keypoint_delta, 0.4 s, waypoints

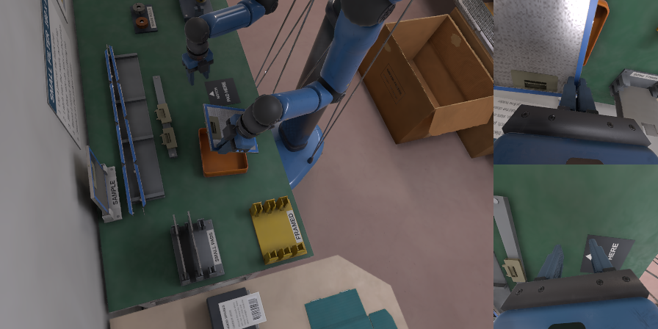R -55 1029 806, 1 100 0, 83 -1 55, 50. L 38 925 472, -45 89 -5, 22 6 -97, 9. Base. Camera 1082, 11 90 41, 99 -12 0

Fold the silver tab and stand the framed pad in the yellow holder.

R465500465488499527510500471 L562476414447463493451464476 B500500500
